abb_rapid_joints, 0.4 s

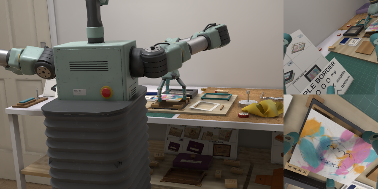R joints 104 40 -110 109 -110 92 136, 470 -192 860, 0 0 -100, 12 99 0, 123, tips 0 -68 147, 61 34 147, -61 35 147. L joints 30 103 -48 123 22 32 142, 434 317 1028, 65 -75 -10, -74 -66 11, 142, tips 0 82 147, 71 -41 147, -71 -41 147. Torso joints 268. Base. Camera -1410 -550 1313, 94 25 -22, 25 -97 -5
T_ROB_R: MoveAbsJ [104.4,40.0,-109.5,109.2,-110.1,91.8,136.1], vmax, fine, tool0;
T_ROB_R: g_MoveTo 123.1;
T_ROB_R: Set_thumb [0.0,-68.4,147.3];
T_ROB_R: Set_index [60.8,34.0,147.4];
T_ROB_R: Set_middle [-61.5,34.6,147.3];
T_ROB_L: MoveAbsJ [29.7,102.5,-48.1,123.5,21.8,31.6,142.4], vmax, fine, tool0;
T_ROB_L: g_MoveTo 142.1;
T_ROB_L: Set_thumb [0.0,82.0,146.6];
T_ROB_L: Set_index [71.1,-41.1,146.5];
T_ROB_L: Set_middle [-71.1,-41.0,146.5];
Set_torso [267.9];
Set_base [0.0,0.0,0.0];

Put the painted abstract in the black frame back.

T_ROB_R: MoveAbsJ [101.9,39.9,-110.0,108.7,-111.8,90.0,137.5], vmax, fine, tool0;
T_ROB_R: g_MoveTo 108.5;
T_ROB_R: Set_thumb [0.0,-67.2,147.5];
T_ROB_R: Set_index [55.0,32.6,148.4];
T_ROB_R: Set_middle [-56.4,33.2,148.3];
Set_base [0.1,0.1,0.0];
